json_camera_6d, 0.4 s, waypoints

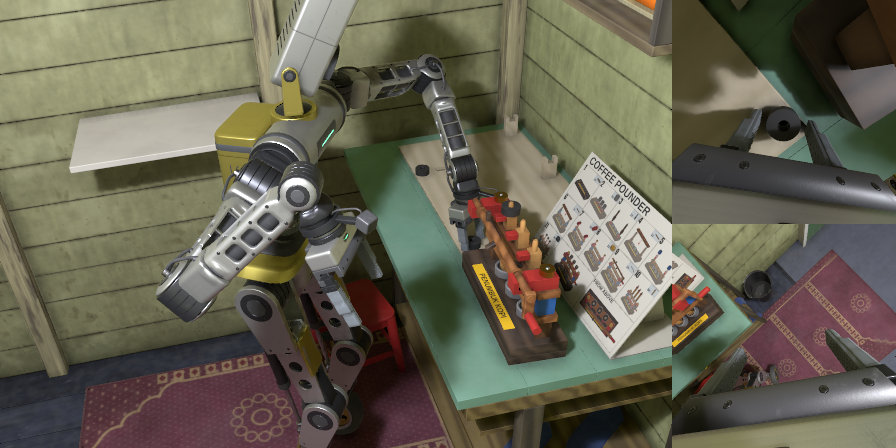R 44 111 1143, 46 80 38, -32 55 -77, 110. L 360 43 1901, 19 87 46, -66 46 -59, 61. Base. Camera 1162, -7 -82 -57
{"right": {"position": [0.044, 0.111, 1.143], "rotation": [0.828, -0.233, -0.510, -0.319, 0.553, -0.770], "gripper": 0.110}, "left": {"position": [0.360, 0.043, 1.901], "rotation": [0.722, 0.189, -0.665, -0.664, 0.460, -0.590], "gripper": 0.061}, "base": [0.000, 0.000, 0.000]}

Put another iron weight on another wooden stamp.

{"right": {"position": [0.045, 0.111, 1.143], "rotation": [0.834, -0.222, -0.506, -0.321, 0.551, -0.770], "gripper": 0.110}, "left": {"position": [0.360, 0.043, 1.901], "rotation": [0.720, 0.190, -0.667, -0.665, 0.465, -0.585], "gripper": 0.032}, "base": [0.000, 0.000, 0.000]}
